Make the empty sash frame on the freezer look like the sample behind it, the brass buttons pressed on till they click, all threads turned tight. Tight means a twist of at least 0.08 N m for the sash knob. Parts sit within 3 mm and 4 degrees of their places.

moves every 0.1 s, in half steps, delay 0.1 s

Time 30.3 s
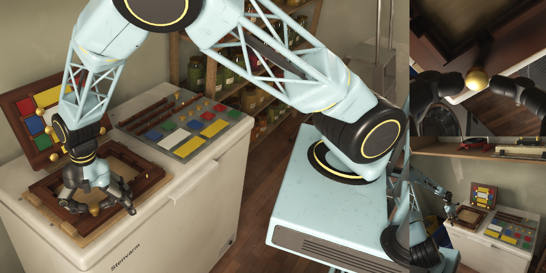C536 R430685420500600500590500544031t500471658i530603672m500526660r470604671e487524377

R500500500499392498500m500501500r500515490
R500498500499390498500i500511493m500499500r500511492
R500498503498388501500i500508494r500508494
R500498500498386501500i500506495r500506495
R498500501498382501500i500504496
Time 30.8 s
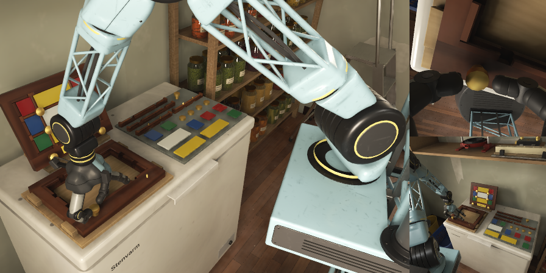C536 R430685420500600501504499600031t500472658i530623659m500526660r470623659e488519392

R499500498499380498500r500503498
R498500501500378500500
R500500500498376501500
R500500500497376500500i500501500
R500500500499376498500
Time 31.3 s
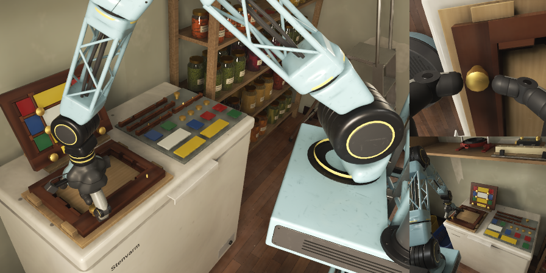C536 R430685420500600500413500550031t500472658i530625656m500526660r470625657e489517408

R499500498500376500500
R500500497498376501500
R502498499498378501500
R503500500499378498500
R502500499500376500500
